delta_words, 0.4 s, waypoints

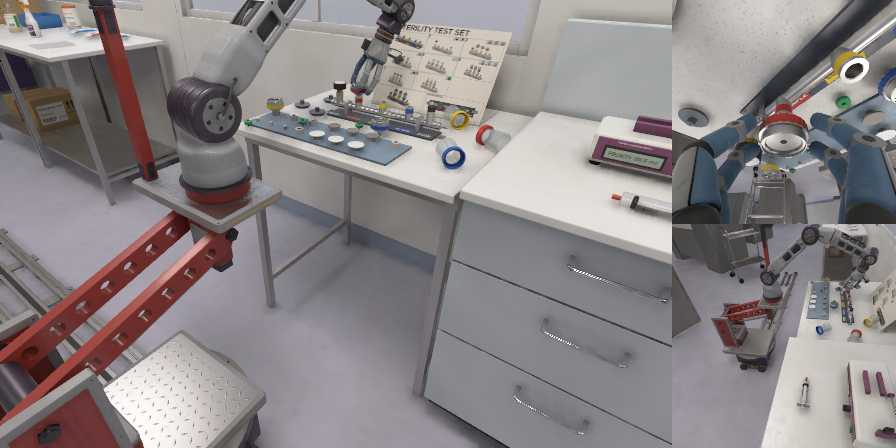R 84 348 1357, -41 91 -6, 17 1 -99, 59, tips 19 -38 146, 18 37 146, -18 38 146, -18 -38 146. Base. Camera 1316, 0 55 83, 100 0 0

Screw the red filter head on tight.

R right 6 up 25 away 1 tipaway 17 ccw 42 tipright 1 open 1t500500500i500500500m500499500r500500500
